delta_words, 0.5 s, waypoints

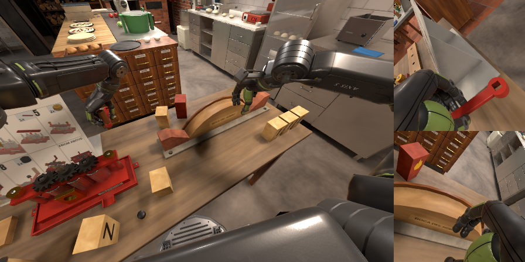R 161 311 390, 0 100 0, -24 0 97, 38, tips 15 20 125, 24 73 125, 7 73 125, -10 40 66, -22 39 59. L -359 368 389, 0 100 0, 92 0 40, 11, tips 16 -38 123, 22 -64 125, 4 -63 123, -13 -71 122, -27 -73 109. Base. Camera 1317, 0 76 65, 100 0 0

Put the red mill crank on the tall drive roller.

R right 0 tipaway 0 open 1t500500499i500500500m500499500r500500500l500500500 L left 13 up 16 near 24 cw 34 close 11t500485495i499507498m501506497r500500500l500500500 B500500500
